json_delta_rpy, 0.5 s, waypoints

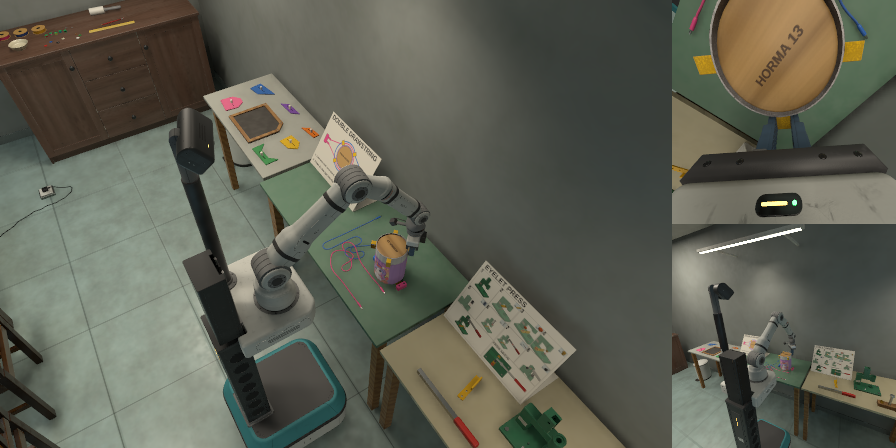R 626 -64 182, 0 0 -100, 72 70 0, 18. Base. Camera -224 -936 1718, 33 57 -76, 86 -52 -2

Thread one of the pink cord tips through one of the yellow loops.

{"arm": {"position": {"x": 2.0, "y": 2.1, "z": 1.7}, "rotation": {"roll": 0.0, "pitch": -0.6, "yaw": 3.0}, "grip": 0.26}}
